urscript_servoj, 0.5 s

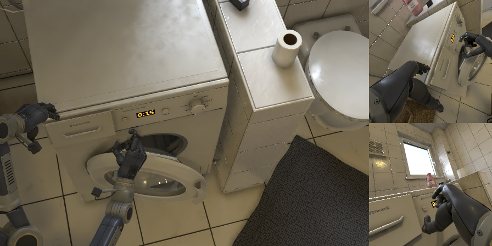R joints -20 12 10 59 -18 37 63, 604 -27 782, 67 73 -16, 61 -41 68, 33, tips 15 14 109, 15 81 112, 6 43 75, -10 40 66, -22 39 59. L joints -61 53 62 120 -41 -98 -30, 456 142 906, 0 0 -100, -100 0 0, 96, tips 15 12 123, 21 -106 124, 4 -106 125, -13 -107 122, -28 -104 102. Torso joints 487. Camera 143 -458 2242, 37 18 -91, 51 -86 4
servoj([-0.3519, 0.2013, 0.1795, 1.0335, -0.3126, 0.6450, 1.1070]) # right
rq_move(167) # right
set_thumb([0.015, 0.014, 0.109]) # right
set_index([0.015, 0.081, 0.112]) # right
set_middle([0.006, 0.043, 0.075]) # right
set_ring([-0.010, 0.040, 0.066]) # right
set_little([-0.022, 0.039, 0.059]) # right
servoj([-1.0660, 0.9177, 1.0756, 2.0906, -0.7214, -1.7130, -0.5247]) # left
rq_move(0) # left
set_thumb([0.015, 0.012, 0.123]) # left
set_index([0.021, -0.106, 0.124]) # left
set_middle([0.004, -0.106, 0.125]) # left
set_ring([-0.013, -0.107, 0.122]) # left
set_little([-0.028, -0.104, 0.102]) # left
set_torso([0.487])

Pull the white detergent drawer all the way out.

servoj([-0.4133, 0.1721, 0.1374, 0.9941, -0.4414, 0.9125, 0.6785]) # right
rq_move(199) # right
set_thumb([0.016, 0.023, 0.106]) # right
set_index([0.016, 0.072, 0.108]) # right
set_little([-0.021, 0.039, 0.059]) # right
